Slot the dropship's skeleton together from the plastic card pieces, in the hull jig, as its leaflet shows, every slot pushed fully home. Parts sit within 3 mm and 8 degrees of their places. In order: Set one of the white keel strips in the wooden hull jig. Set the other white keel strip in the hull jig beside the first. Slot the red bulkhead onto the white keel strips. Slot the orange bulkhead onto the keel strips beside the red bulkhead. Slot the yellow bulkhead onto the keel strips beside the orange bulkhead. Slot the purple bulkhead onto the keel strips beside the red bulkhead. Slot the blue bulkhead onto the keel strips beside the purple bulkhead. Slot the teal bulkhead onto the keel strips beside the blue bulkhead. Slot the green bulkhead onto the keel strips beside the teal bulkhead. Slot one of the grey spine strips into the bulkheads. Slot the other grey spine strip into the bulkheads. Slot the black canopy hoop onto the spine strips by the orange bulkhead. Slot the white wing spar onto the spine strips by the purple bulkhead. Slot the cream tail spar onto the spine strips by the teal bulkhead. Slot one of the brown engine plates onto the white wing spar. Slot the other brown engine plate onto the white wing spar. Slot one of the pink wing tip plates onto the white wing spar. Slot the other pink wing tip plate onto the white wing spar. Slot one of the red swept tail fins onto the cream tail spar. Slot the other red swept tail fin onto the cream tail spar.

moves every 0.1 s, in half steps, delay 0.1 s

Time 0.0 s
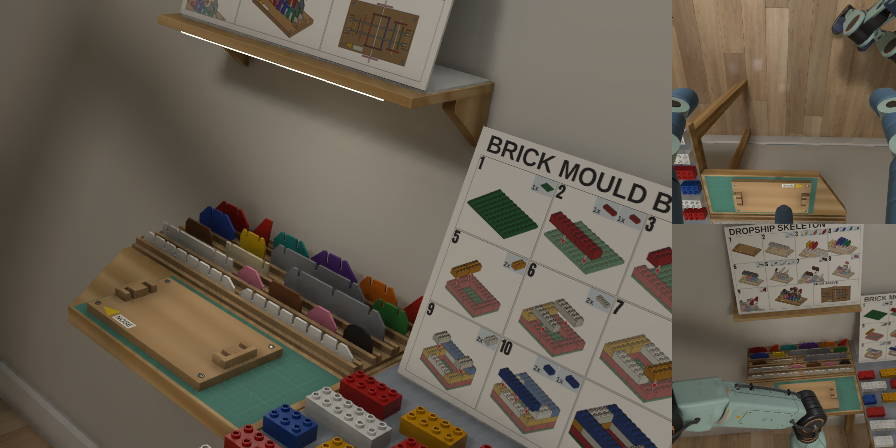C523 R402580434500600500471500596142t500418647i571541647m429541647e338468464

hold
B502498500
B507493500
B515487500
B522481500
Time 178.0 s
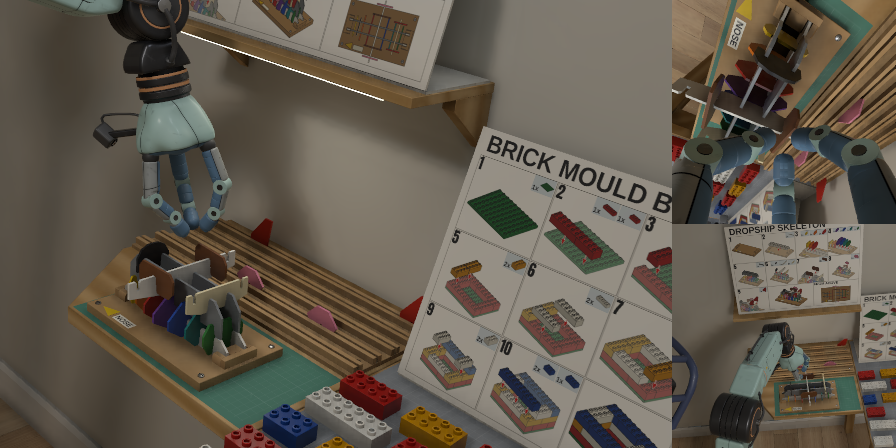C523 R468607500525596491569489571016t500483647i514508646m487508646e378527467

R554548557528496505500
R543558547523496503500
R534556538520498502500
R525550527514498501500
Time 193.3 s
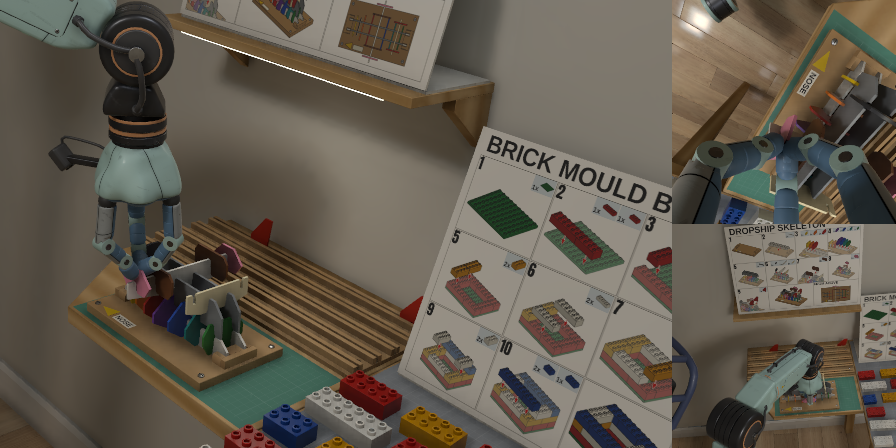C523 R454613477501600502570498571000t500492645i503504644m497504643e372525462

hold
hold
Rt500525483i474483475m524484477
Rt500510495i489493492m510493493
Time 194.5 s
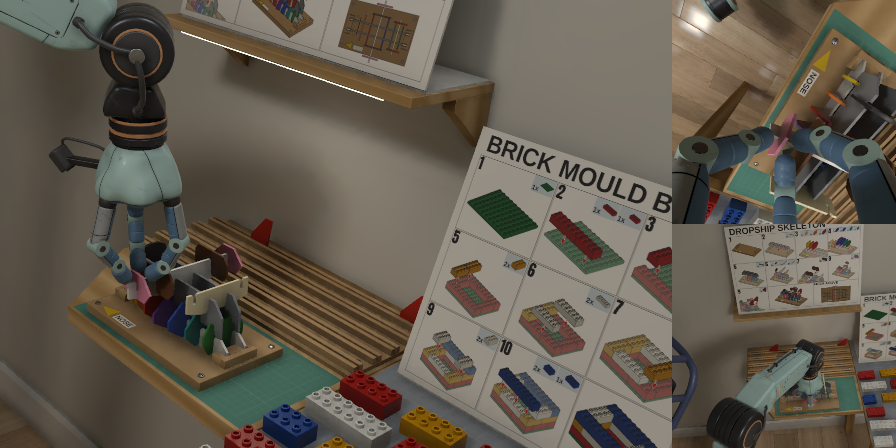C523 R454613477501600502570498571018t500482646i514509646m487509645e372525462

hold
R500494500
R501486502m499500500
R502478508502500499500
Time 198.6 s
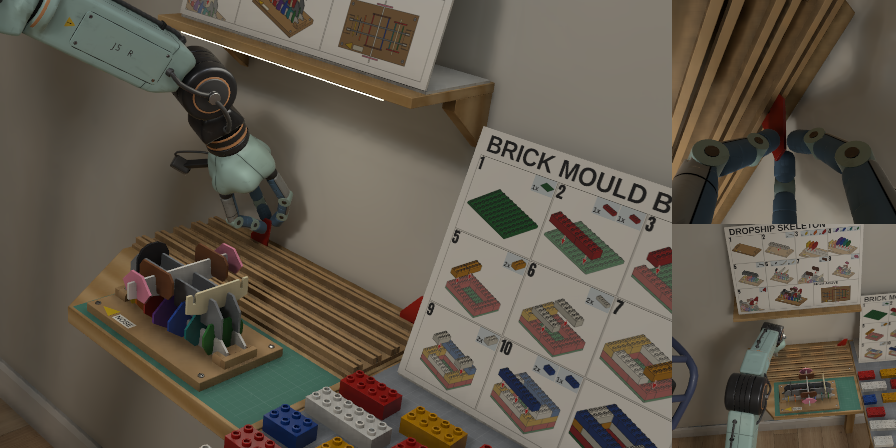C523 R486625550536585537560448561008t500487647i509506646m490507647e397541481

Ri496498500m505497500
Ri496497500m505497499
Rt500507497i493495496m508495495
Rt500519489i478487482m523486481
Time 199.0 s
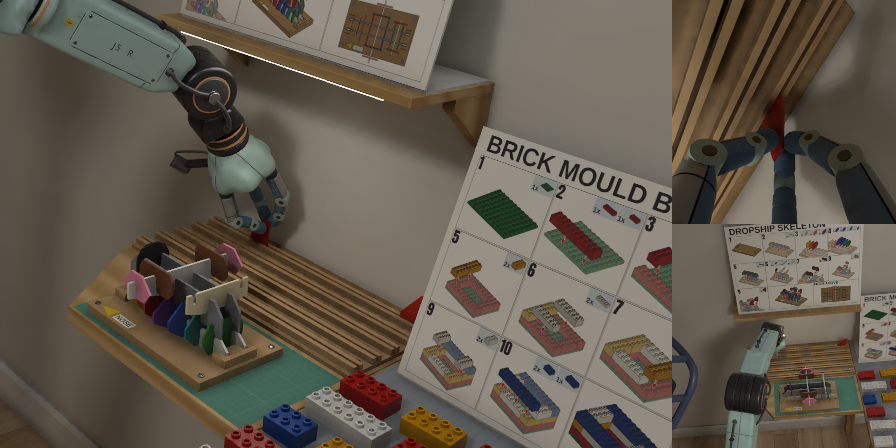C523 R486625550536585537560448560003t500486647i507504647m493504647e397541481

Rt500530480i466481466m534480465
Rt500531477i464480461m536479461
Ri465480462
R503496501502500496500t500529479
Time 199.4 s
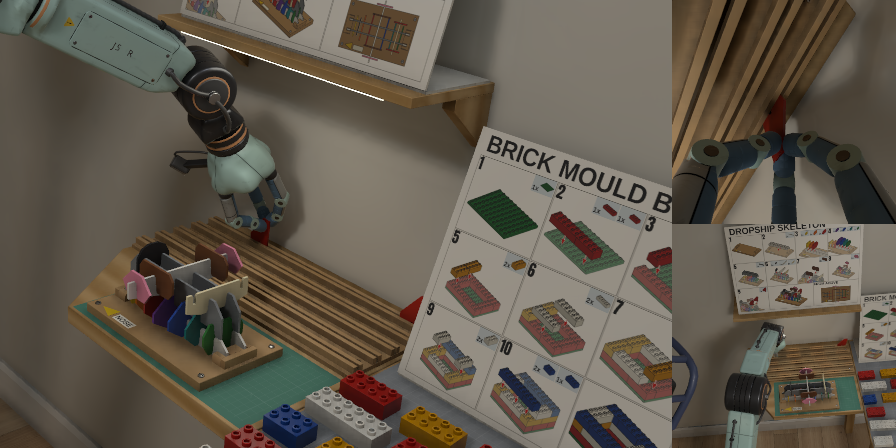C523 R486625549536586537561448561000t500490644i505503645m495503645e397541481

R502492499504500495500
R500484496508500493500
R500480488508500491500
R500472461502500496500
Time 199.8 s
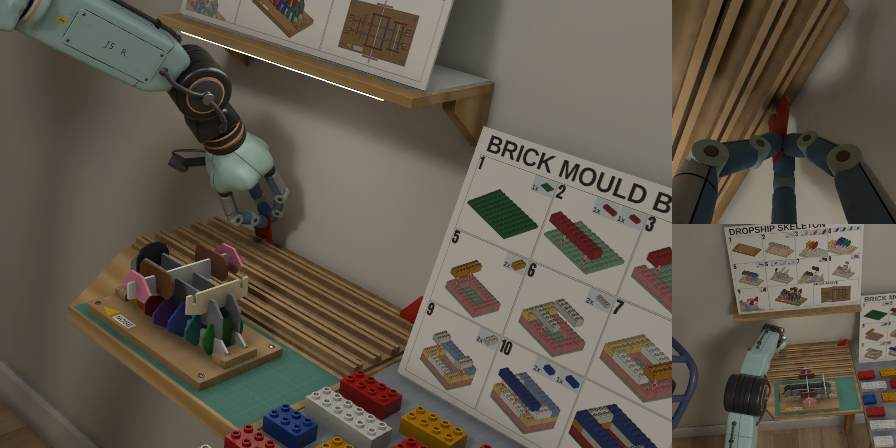C523 R486622548540582541558443558000t500490644i505502645m495502645e394539479

R499468434496500505500i466481463m535480463
R499464415490500510500
R500462405486500515500
R501458402484500516500
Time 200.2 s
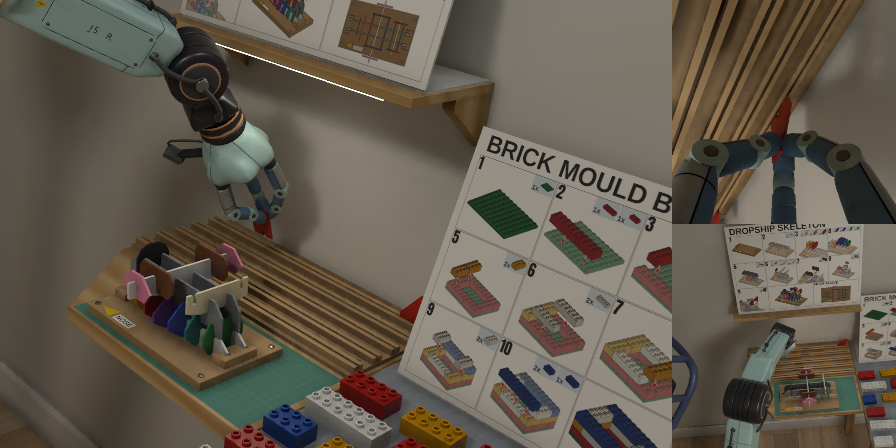C523 R486615531534587535561451562000t500490644i505502645m495502645e391535473

R500456401484500516500
R499458399482500517500
R501458398482500517500
R501458398482500517500
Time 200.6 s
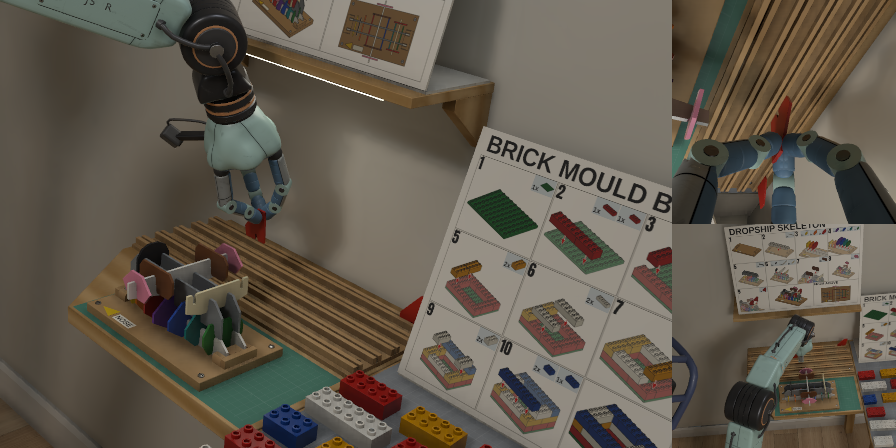C523 R486605509524594525566466567000t500490644i505502645m495502645e390533468

R501460402481500516500
R501472409483500515500
R501488414485500514500
R500506433488500511500i466481464
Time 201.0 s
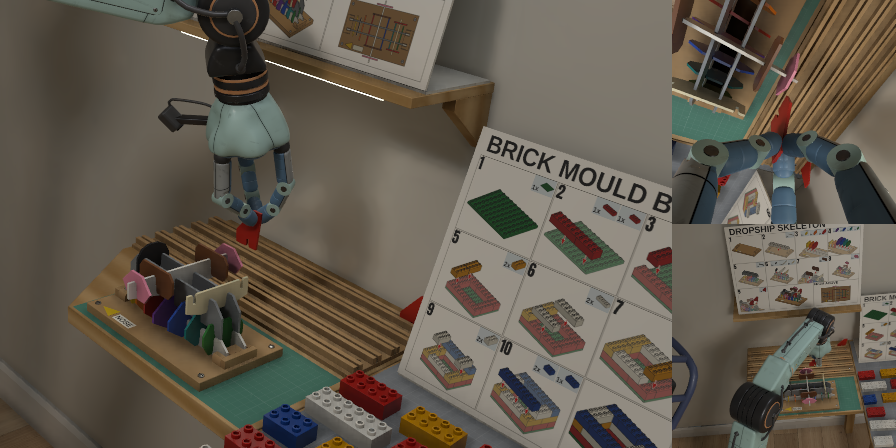C523 R485599489513598514569481570000t500490644i505502645m495502645e392534465

R500516452492500509500
R501520474494500506500
R500520488
hold
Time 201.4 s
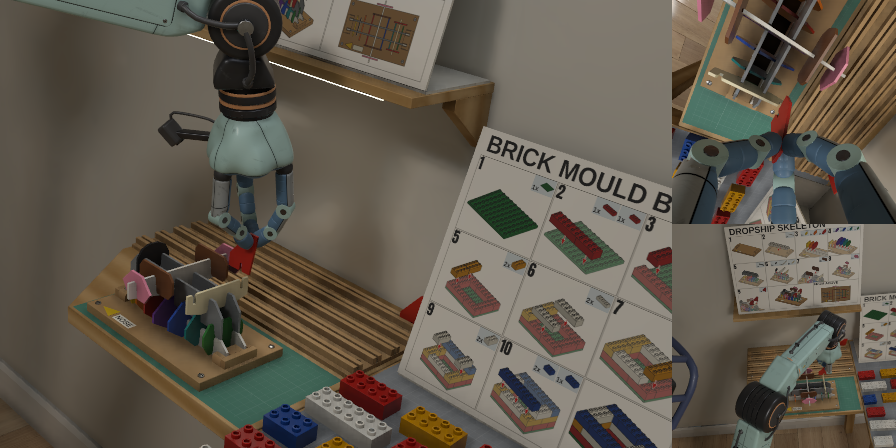C523 R485603482509599510569487571000t500490644i505502645m495502645e394535464

hold
hold
R499502503502502499500
R498506504504504495500
R497510502506504494500
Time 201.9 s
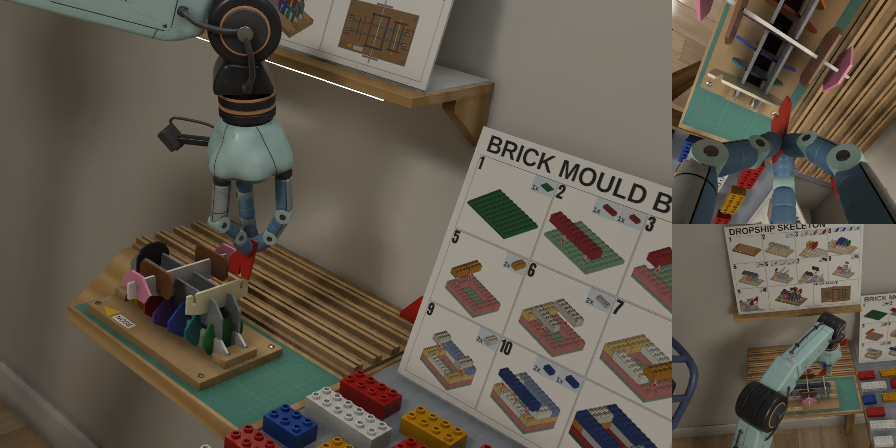C523 R485604482509599510570486570000t500490644i505502645m495502645e394535464

R498510501505502497500
R500512500
R500512500
R500512500
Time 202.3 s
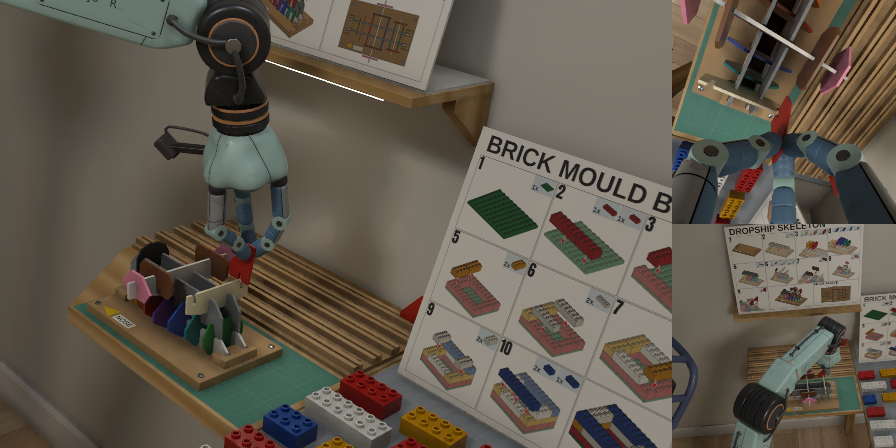C523 R485606483512598513571482568000t500490644i505502645m495502645e392534463

R500512500
R500512500
R500510500
R500510500
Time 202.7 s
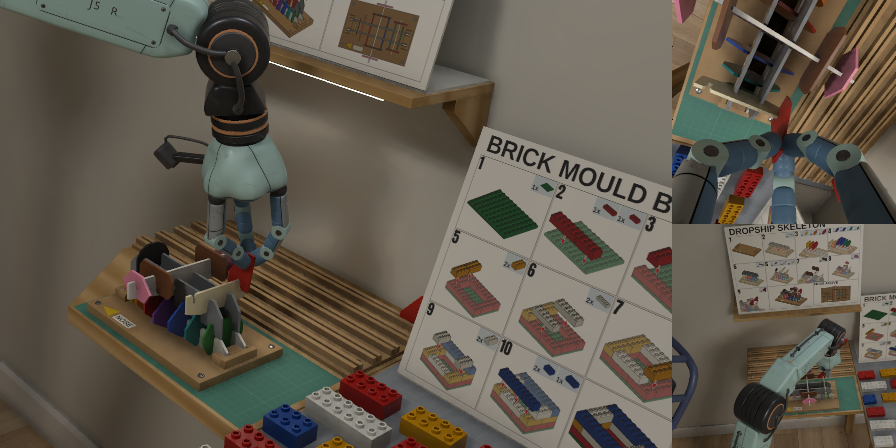C523 R485609483512598513571482569000t500490644i505502645m495502645e393534464

R500508500
R500506500
hold
hold
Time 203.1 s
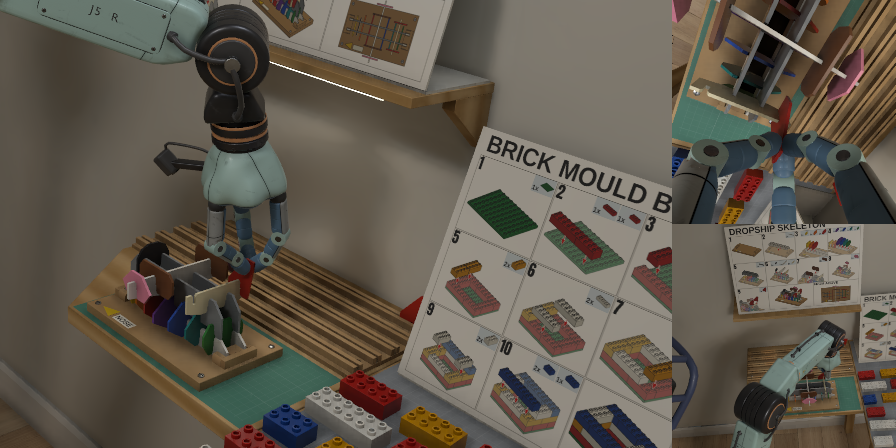C523 R485610483512598513571482569000t500490644i505502645m495502645e393535464

hold
Rt500519489i477487481m524486480
R500498500t500503499i495497498m505497498
Rt500498500i501501500m499501500
Rt500497499i503502500m497502500
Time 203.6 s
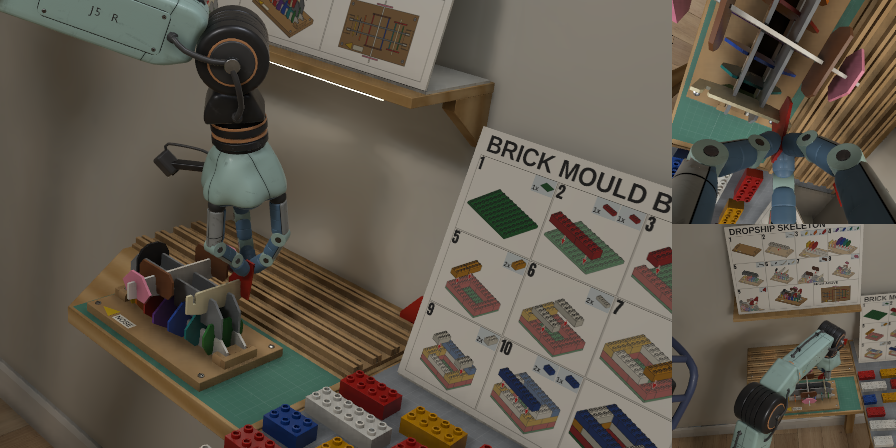C523 R485610483512598513571482569000t500488645i505502645m495502646e393535464

Rt500494499i508505499m492505499
Rt500492500i508505500m492505500
Rt500494501m493504501
Rt500500501i504503501m495503501
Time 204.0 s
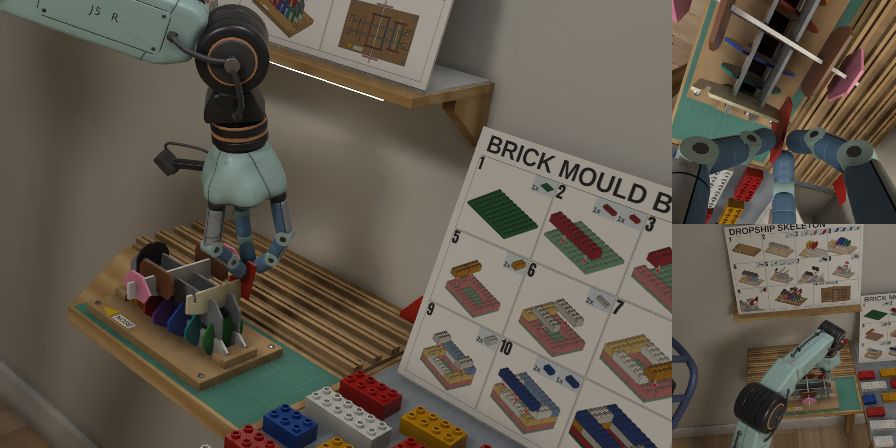C523 R485610483512598513571482569014t500482645i512506645m489506645e393535464

Rt500502501
hold
R500496500
R500490500
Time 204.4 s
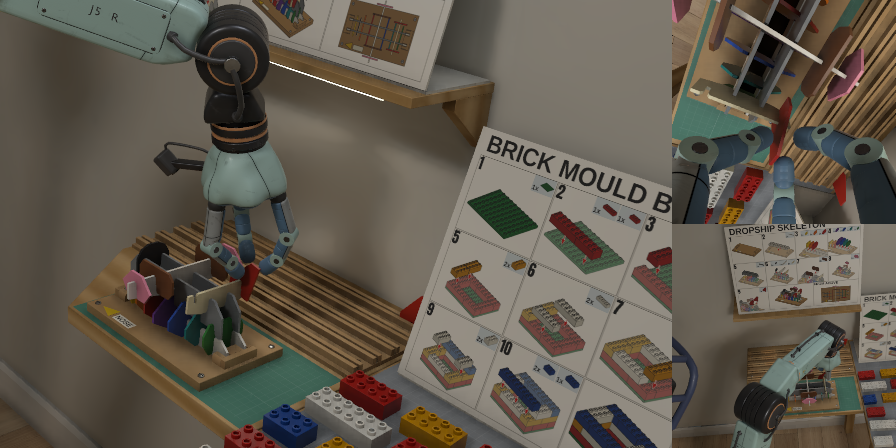C523 R485610483512598513571482569021t500481646i515509646m484509646e393535464

R500480500
R500464500
R514460504501500497500t500501499i499499499m502499499
R541476511505502488500t500510496i488493494m513493494
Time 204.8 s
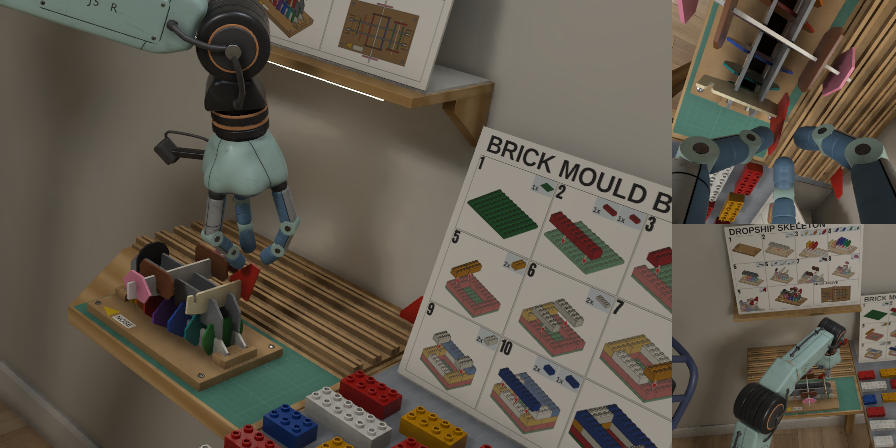C523 R485605483512598513571482568021t500481646i515509646m484509646e392534463

R568500521507502480500t500502499i497498499m504498499
R582520526508502474500t500512495i485492492m515491492
R593530529509504472500t500498502i502501502m498501502
R596534530510504469500t500507497i491495495m509494495
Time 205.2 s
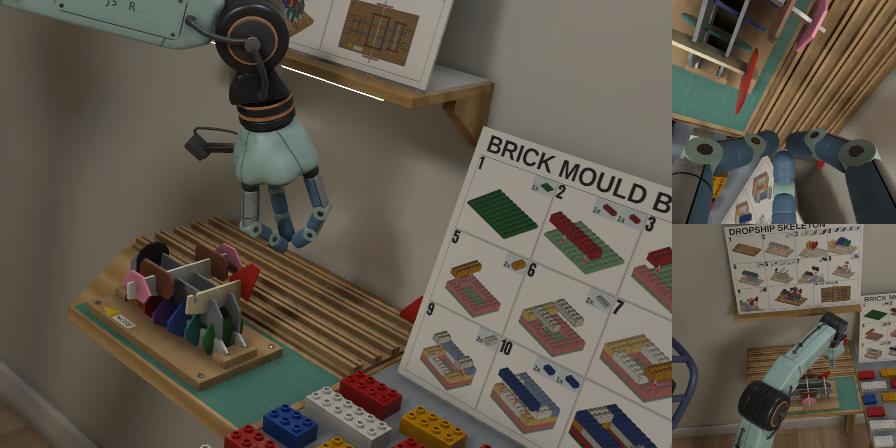C523 R498604487524596517569471567005t500488644i508505643m492505643e397538464

R596536530510504469500t500494503i507505504m493505504
R596536530510506469500t500495503i507504504
R592534527511508471500
R581530524510506473500
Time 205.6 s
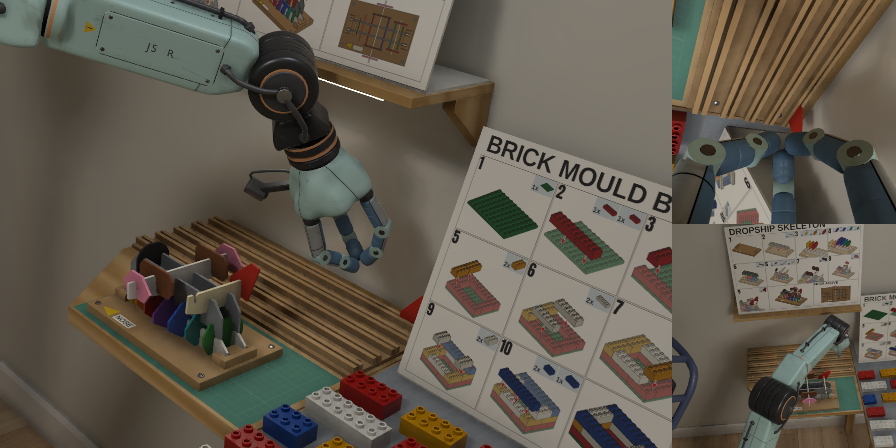C523 R519611493544587522563453562009t500486645i510506645m490506645e407545466

R570528522508506477500
R558522517506504483500
R542516513503504489500
R523512508
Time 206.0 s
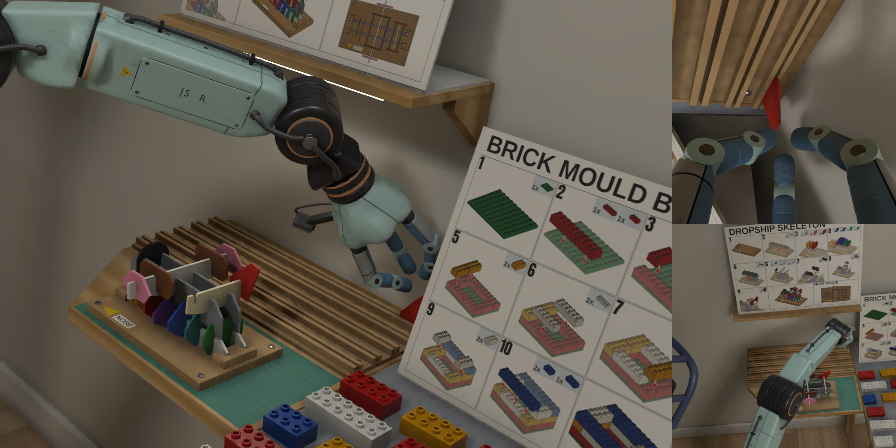C523 R535617498558578525557440557015t500484647i514507646m487508646e415554468

R509508504497500499500
hold
hold
hold
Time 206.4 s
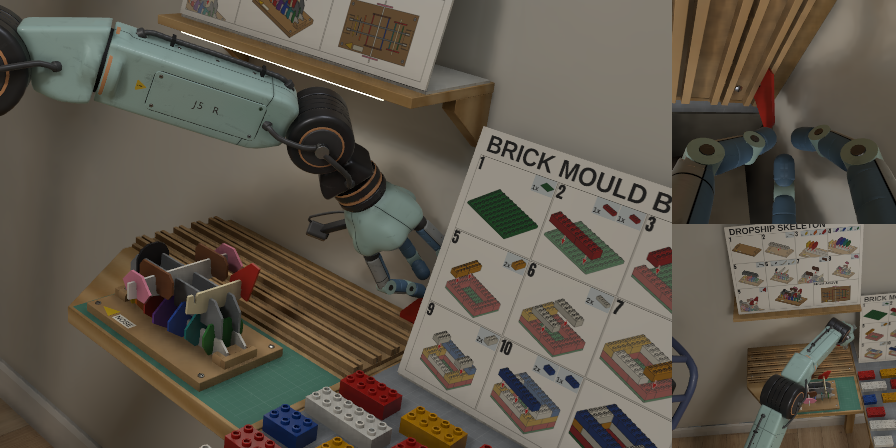C523 R538618499559577524556440557015t500484647i514507646m487508646e417557469

R498506501498500501500
R499512503496500505500
R501516502493500508500
R501518502492500509500
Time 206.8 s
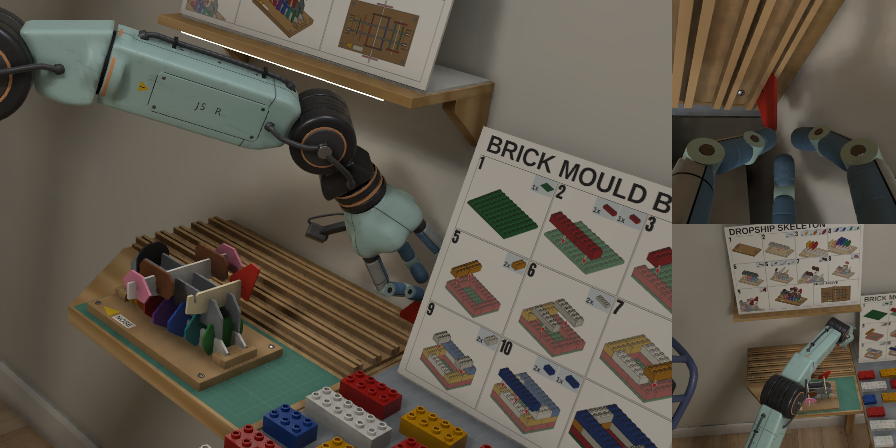C523 R538621499557580521558443558015t500484647i514507647m487508646e418559470

R502520503489498509500
R502520503489500509500
R501516502492500507500
R500510500496500505500
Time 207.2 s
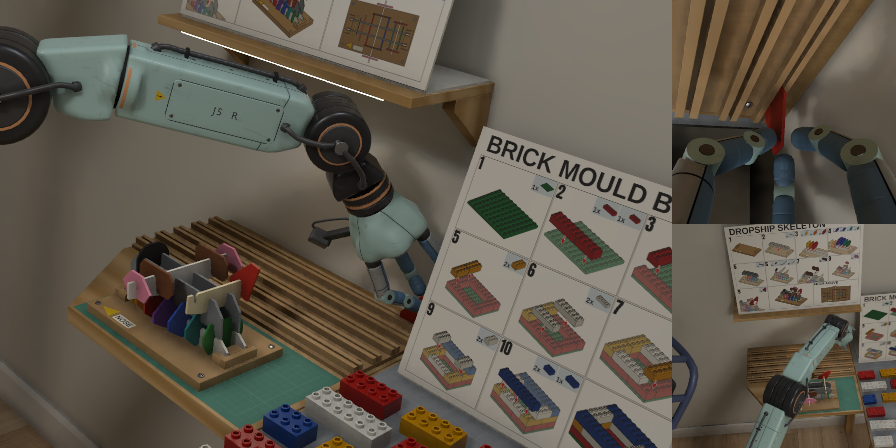C523 R538625499551584516561451562015t500484647i514507647m487508646e422564472

hold
hold
hold
Rt500506499i496498500m503498500
hold
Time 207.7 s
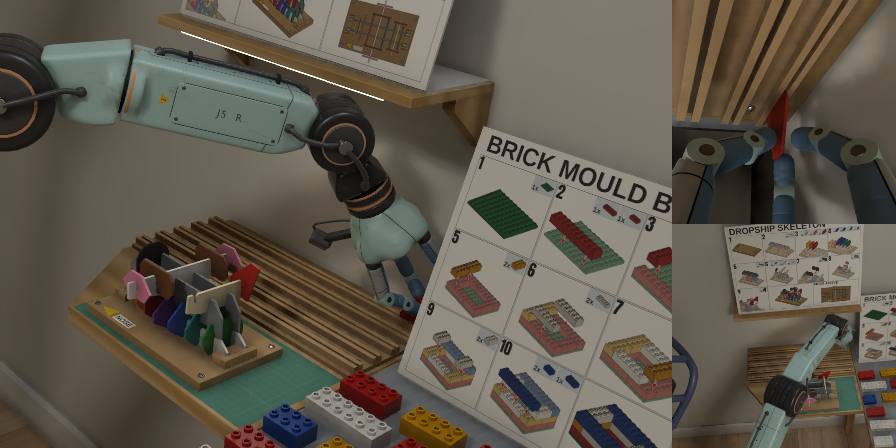C523 R538625499551585515562452563015t500484647i514507647m487508646e422565472

Rt500505500i495498500m504498500
Rt500499500i495498500m504497500
Ri495498500m505496500
Ri495497499m505496499
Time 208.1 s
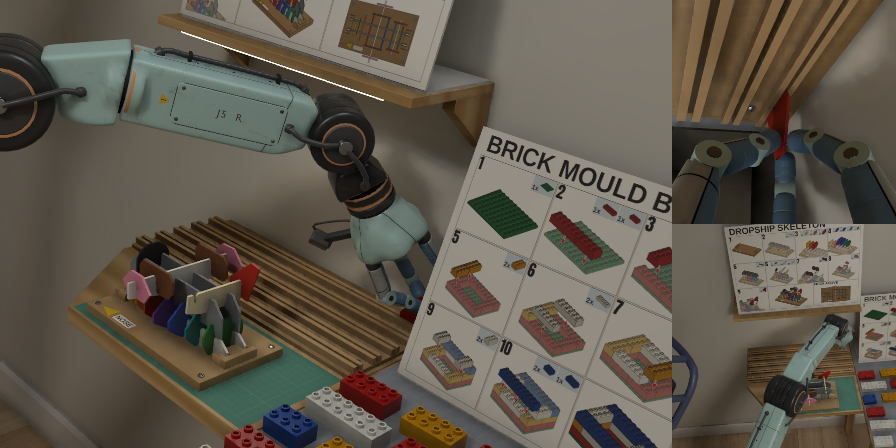C523 R538625499551585515562452563008t500487647i509505647m490507647e422565472

Ri496497499m506496499
Rt500507497i493495495m508494495
Rt500520489i478487482m523486482
Rt500530480i466481466m534480466
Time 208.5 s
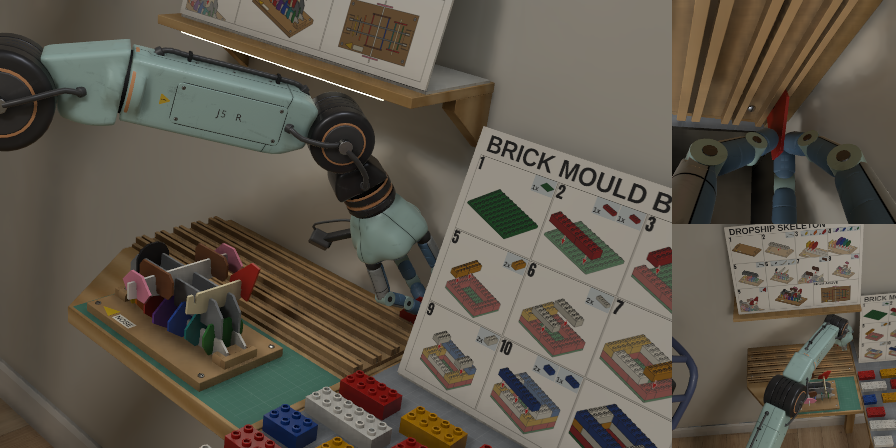C523 R538625499551585515562452563003t500486647i506503647m493504647e422565472

R500498500t500532477i464480461m536479461
R500496500502500496500i465480462m535479462
R500492500506500494500t500530479
R500488500510500490500t500529479
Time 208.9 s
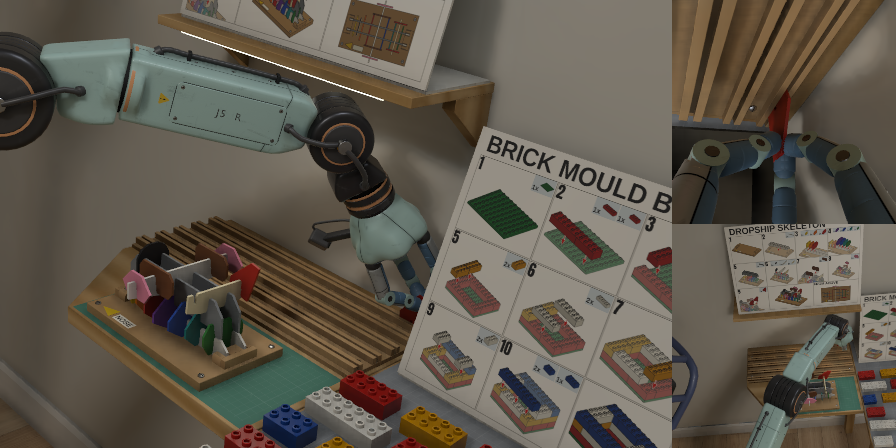C523 R538625499551585515561452562000t500490645i505502645m495504645e422564472

R496484498512500489500
R490476494514500488500
R469468486i465481463m534480463
R443458473497500502500
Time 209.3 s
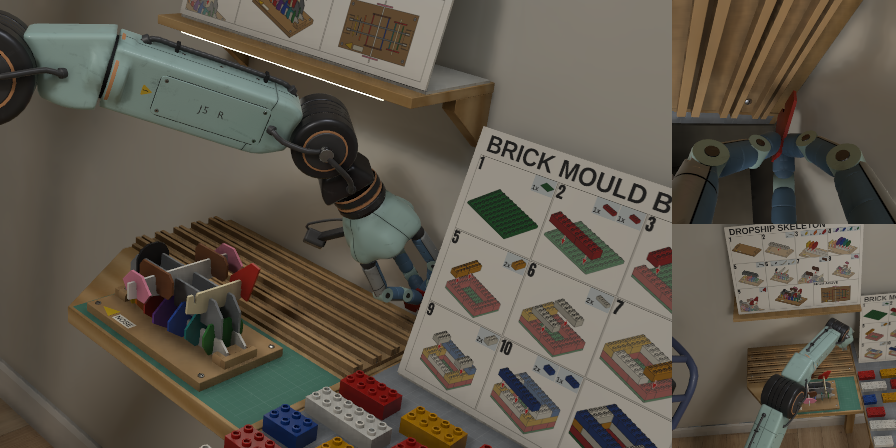C523 R536621498558579522557442558000t500489645i504502645m495503645e415554469

R425450467490500510500
R419448464487500514500
R420450466486500515500
R417448465484500516500
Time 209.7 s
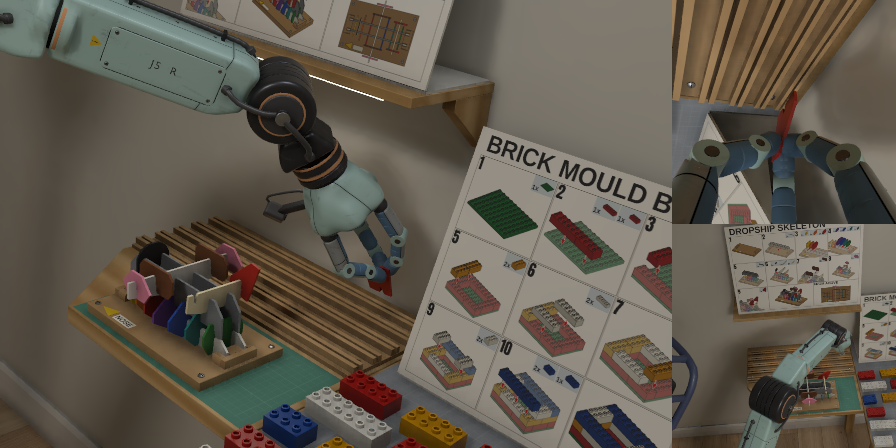C523 R520611491552583517560449562000t500490645i504502645m495503645e402541466

R417448465484500516500
R419448464484500516500
R419448464484500516500
R419448464484500516500
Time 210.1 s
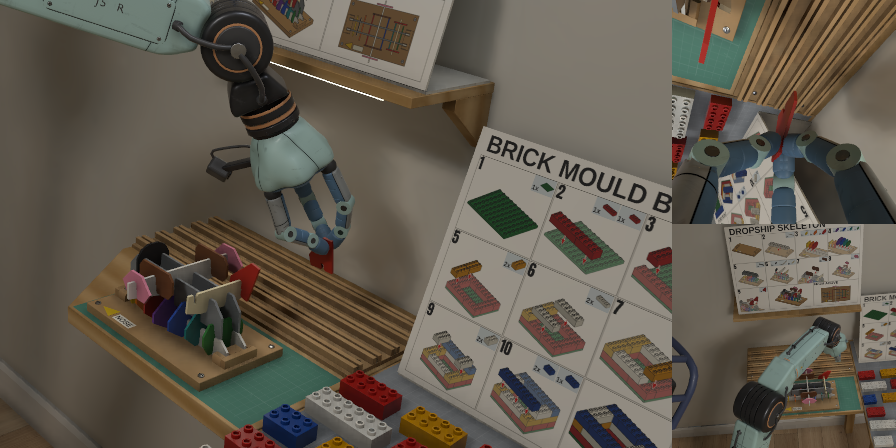C523 R502600483543590507565463567000t500490645i504502645m495503645e388532464

R419464464484500516500
R417490465484500516500
R423514466486500515500
R429524469486502515500
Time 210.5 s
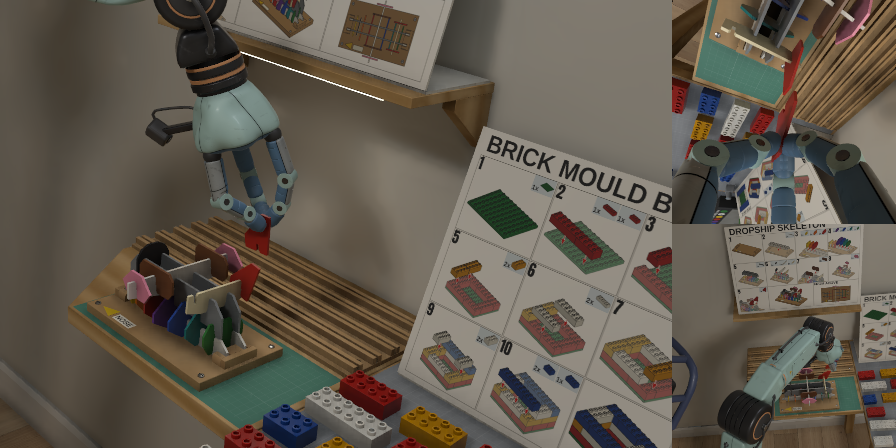C523 R486594476535594498568476570000t500490645i504502645m495503645e380528463

R446528476489502513500
R467532487493500508500
R482530492
R494524497
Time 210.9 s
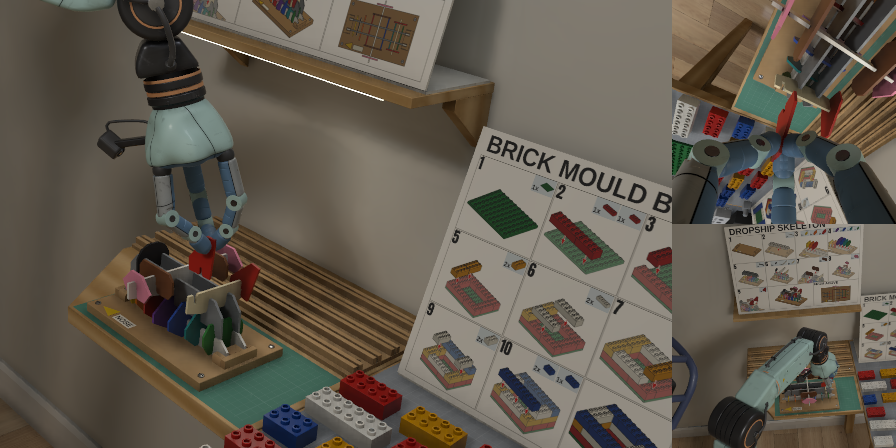C523 R474600471527596491569487571000t500490645i504502645m495503645e373525462

R499516498
hold
hold
hold
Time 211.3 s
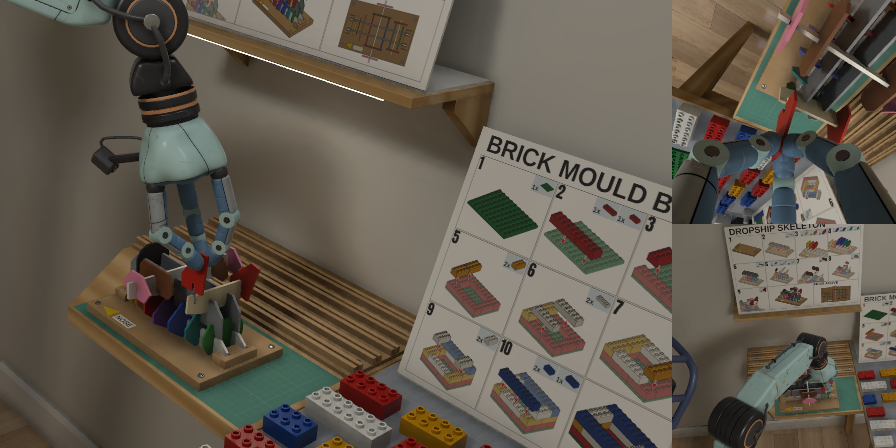C523 R473604470527596491570488571000t500490645i504502645m495503645e373525462

R501502502499502503500
R502506503499508503500
R502510503499510503500
R501512502501506502500
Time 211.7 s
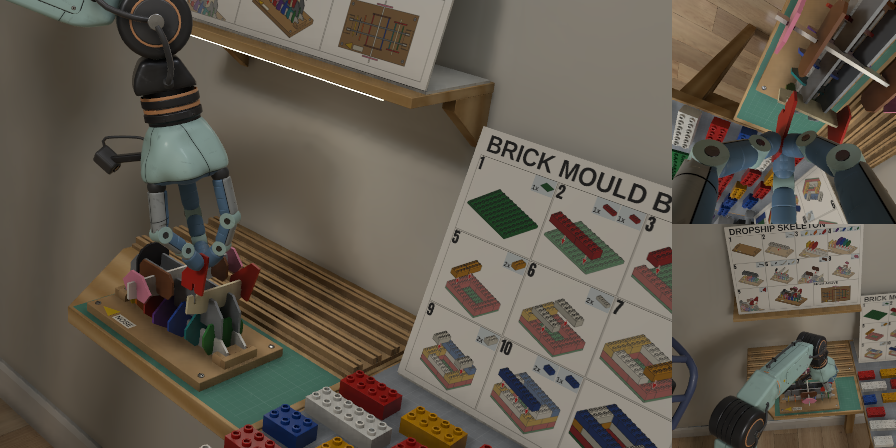C523 R473605471525596489572489568000t500490645i504502645m495503645e375526462

R500512500
R500510500
R500510500
R500512500
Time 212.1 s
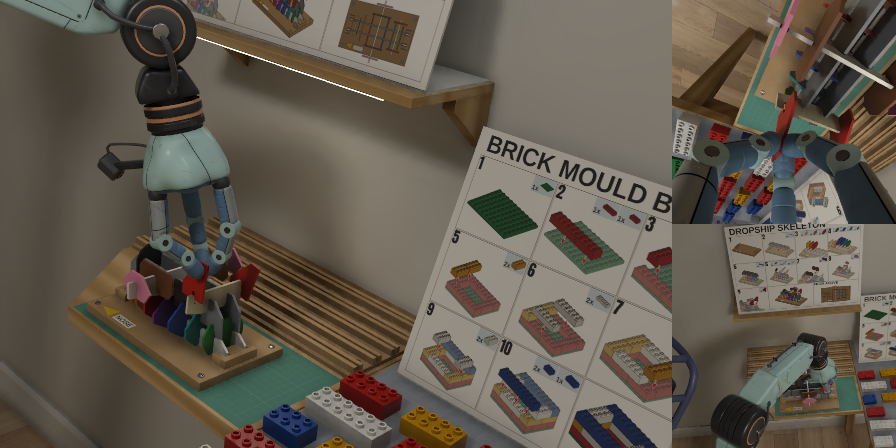C523 R473607471524596489573489567000t500490645i504502645m495503645e376526462

R500512500
R500510500
R498510501
R498508501
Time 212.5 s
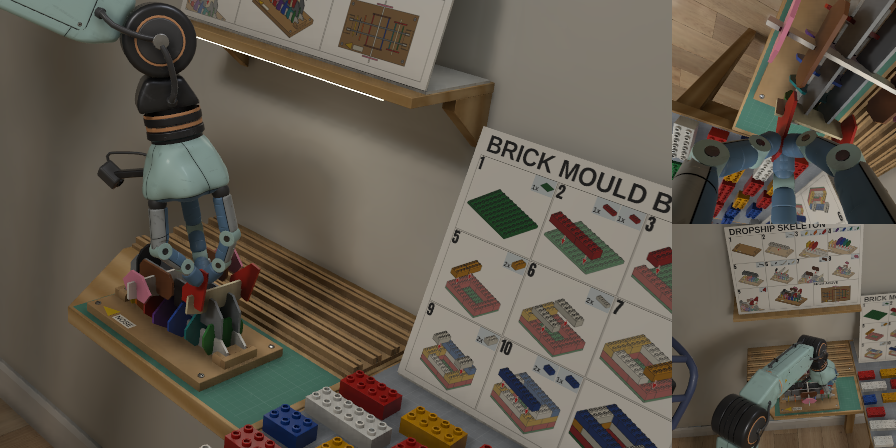C523 R473610471524596489573489567000t500490645i504502645m495503645e376526462

R500506500
hold
hold
hold
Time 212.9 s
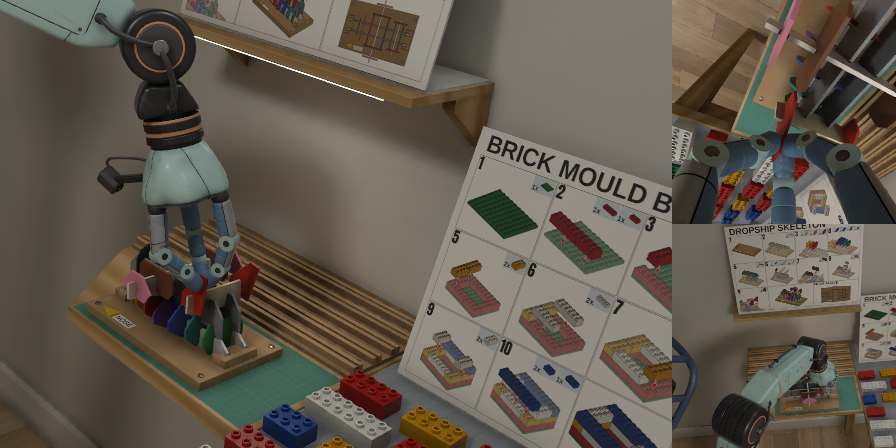C523 R473611471524596489573489567000t500490645i504502645m495503645e376526462

hold
hold
hold
Rt500516491i480489485m520489485
Rt500499500i499500500m501500500
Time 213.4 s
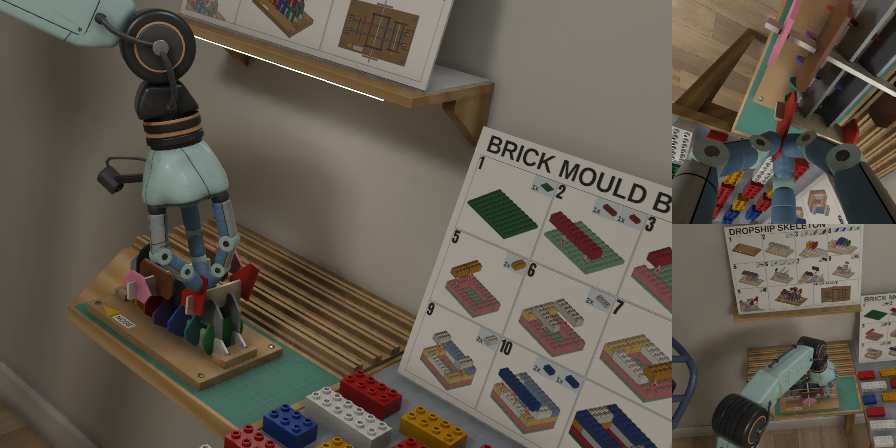C523 R473611471524596489573489567000t500489645i504502645m495503645e376526462

Rt500498500i502501500m498501500
Rt500497500i503502500m497502500
Rt500494500i508505500m493504500
Rt500493500i508505501m493504500
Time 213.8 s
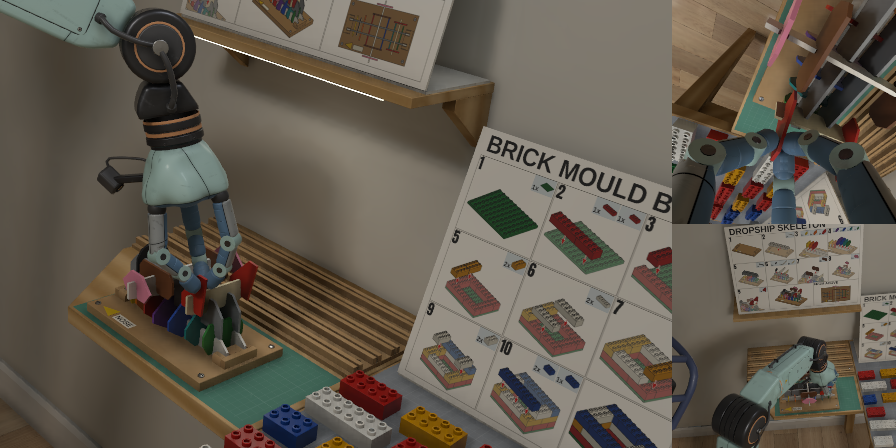C523 R473611471524596489573489567005t500485646i507503645m492505646e376526462

Rt500495500i507505501m494504500
Rt500500501i504503501m496502501
hold
hold
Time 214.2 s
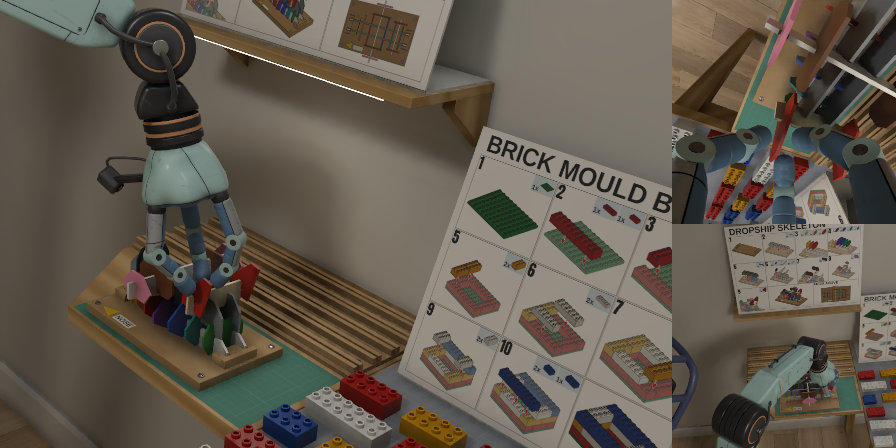C523 R473611471524596489573489567020t500480646i515508646m486508646e376526462

R500494500t500501500m499501500
R500486500
R500474500t500489500i511506500m490506500
R500462500t500479500i519511500m482511500
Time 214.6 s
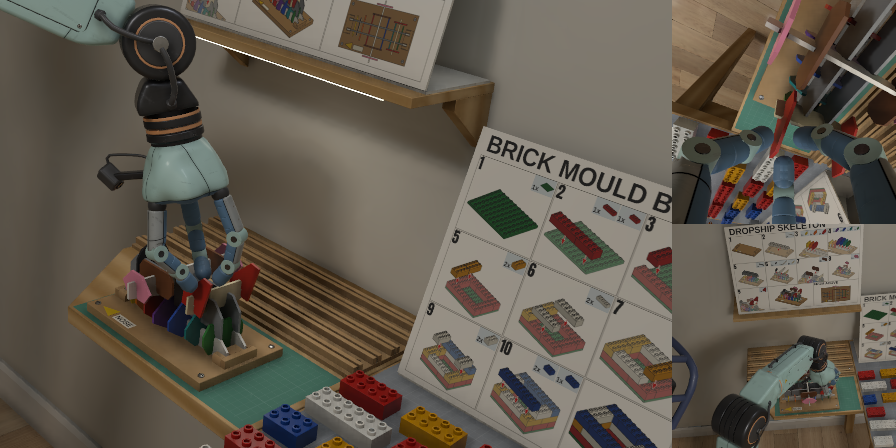C523 R473609471524596489573489567020t500482647i515509646m484509646e376526462

R503464501501494502500
R508480502501484506500m489506500
R514494504502474511500
R518500503503468512500
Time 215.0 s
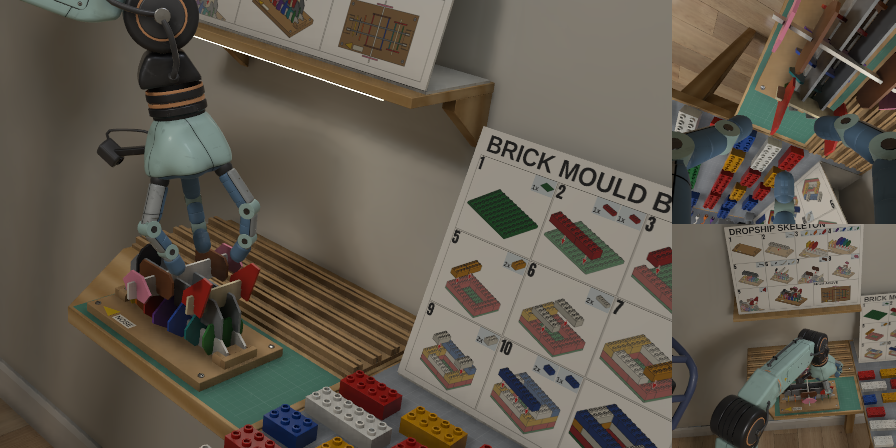C523 R474602471522597492568491573061t500461647i533519646m467519647e378527462

R516500504503468512500
R516500504504466514500
R518500503502466515500
R518502503500466516500
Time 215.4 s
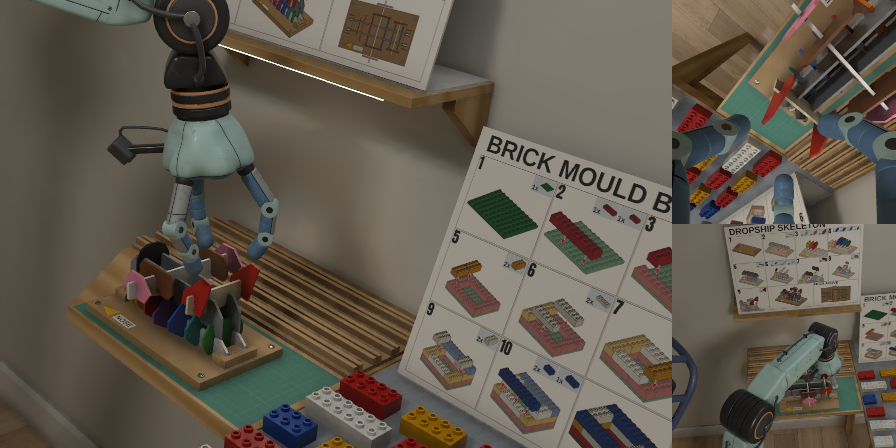C523 R477602472514599498551495586062t500461647i534519646m466519647e383529462

R516502504500468516500
R515502505502472515500
R509512504500480512500
R505532501
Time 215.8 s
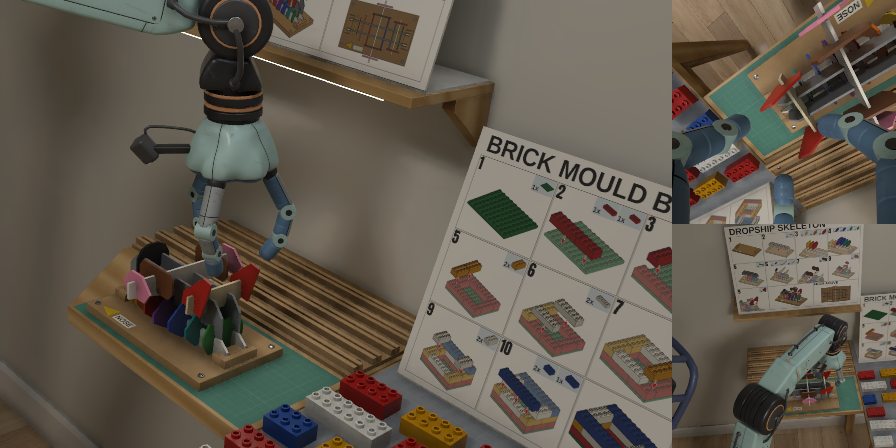C523 R480603473502600501530499595062t500461647i534520646m466519647e393535463

R502538499
R499532498500500500500
R500518500
R500508500
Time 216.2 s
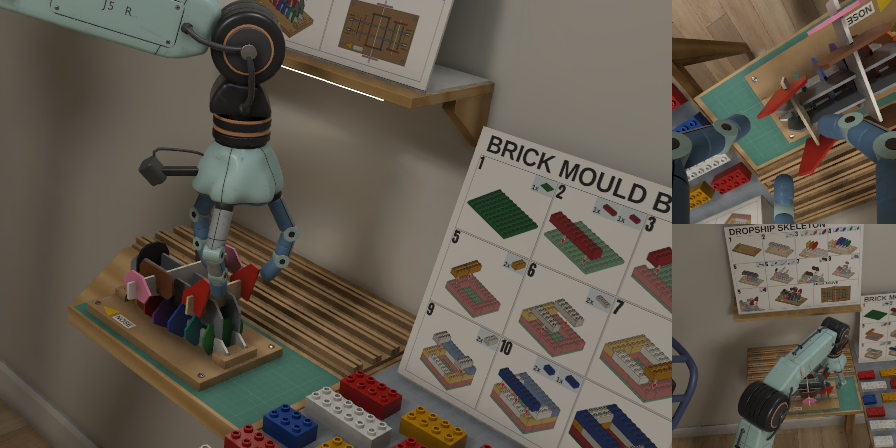C523 R481609473500600500526500597062t500461647i534520646m466519647e396536463

hold
hold
hold
R497500506
R493502511
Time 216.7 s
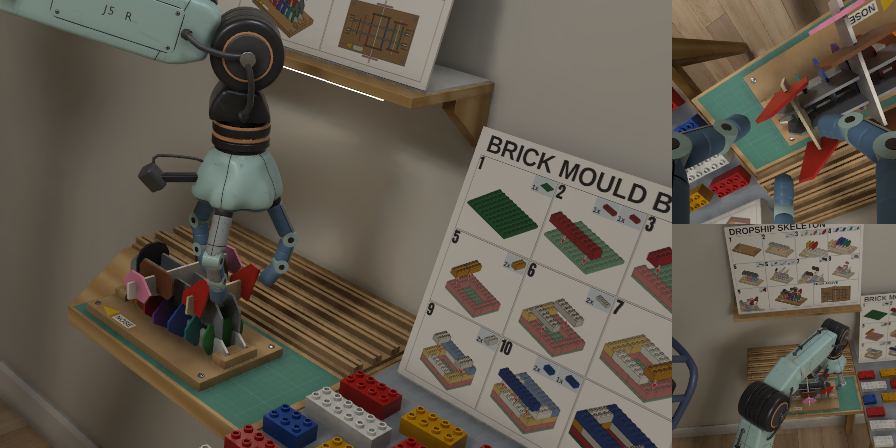C523 R481610473500600500526500597062t500461647i534520646m466519647e396536463

R491502512
R490502510
R488502511
R488500511
